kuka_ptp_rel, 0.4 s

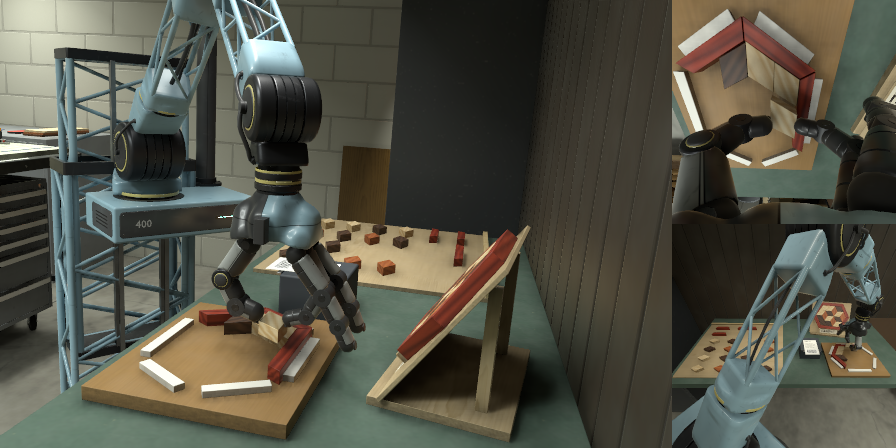R joints 1 38 -12 90 9 54 -53, 780 -109 67, 0 1 -100, 79 61 0, 26, tips 0 -26 158, 30 108 169, 0 23 160, -30 108 170. Torso joints 454. Base. Camera 1388 -508 361, -76 62 -21, 62 78 6

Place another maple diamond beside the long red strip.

PTP_REL {A1 0.10, A2 0.26, A3 0.05, A4 -0.12, A5 0.03, A6 -0.12, A7 -0.06}
GRIP(11.1)
